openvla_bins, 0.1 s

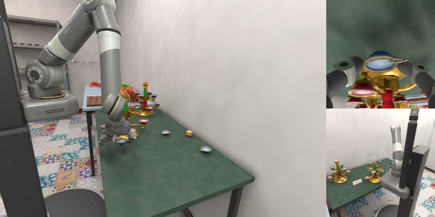R -215 161 811, -9 63 78, -99 -13 0, 51, tips 0 -38 176, 30 97 175, 0 36 178, -30 98 175. Base. Camera 455, 5 -96 -28

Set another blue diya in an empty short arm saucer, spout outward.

127 112 124 130 115 122 61 128 128 128 128 128 128 128 128 128 128 128 128 128 128 128
